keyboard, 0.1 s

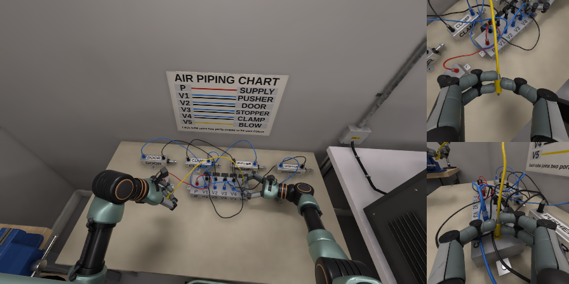R 121 701 386, -92 20 33, 34 0 94, 3, tips 0 -11 129, 12 9 130, -12 10 131. L -143 598 284, 38 87 32, 64 1 -77, 4, tips 0 11 128, 12 -9 130, -12 -10 130. Base. Camera 770, 0 75 66, 100 0 0

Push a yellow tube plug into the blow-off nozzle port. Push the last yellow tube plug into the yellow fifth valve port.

R> f1 s1 x3 thumb 0 2 -2 index 0 -1 -1 L> x4
